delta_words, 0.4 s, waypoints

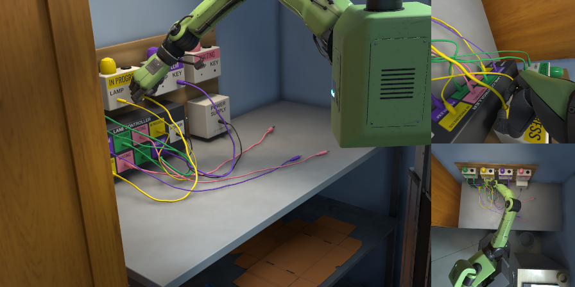R -235 412 1468, -41 76 51, -64 17 -75, 9, tips 18 30 106, 18 64 108, 6 43 73, -10 41 65. Base. Camera 1455, -2 36 93, 100 6 0

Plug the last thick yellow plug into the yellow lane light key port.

R right 0 tipaway 0 close 7t500502500i500495500m500500501r500500501
